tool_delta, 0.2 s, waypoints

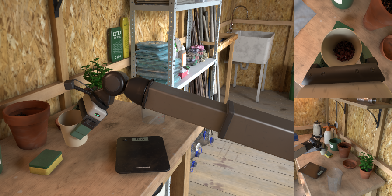R -220 388 783, -70 71 -8, -33 -23 91, 75. Camera 529, 0 36 93, 100 0 0

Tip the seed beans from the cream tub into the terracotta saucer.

R495557500497495483494
